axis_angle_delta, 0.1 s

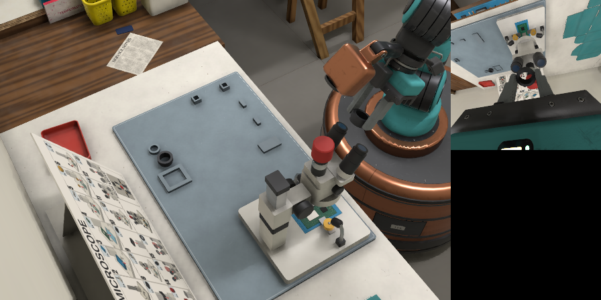R 584 261 317, 49 -2 -87, 3 100 0, 37. Camera 1164 743 1183, -30 -51 -80, -85 53 -2

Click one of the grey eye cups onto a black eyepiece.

position: 0.3 3.3 -1.0; rotation: 0.14 -0.93 0.35 1.1; gripper: 2.7
